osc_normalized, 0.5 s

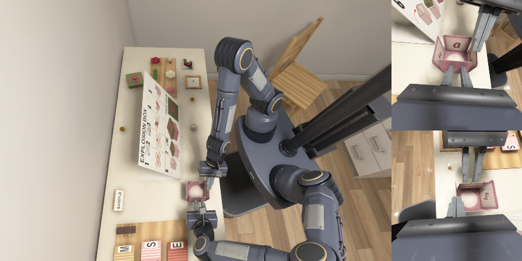R 392 44 74, 25 53 -81, 95 -28 11, 0. L 452 93 57, -20 -68 -71, -96 28 0, 18. Base. Camera 567 146 923, -22 -39 -89, -94 32 9

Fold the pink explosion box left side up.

[0.000, 0.000, 0.000, 0.000, 0.000, 0.000, 0.99, -0.076, -0.263, -0.172, 0.000, 0.000, 0.000, 0.67, 0.000, 0.000, 0.000]
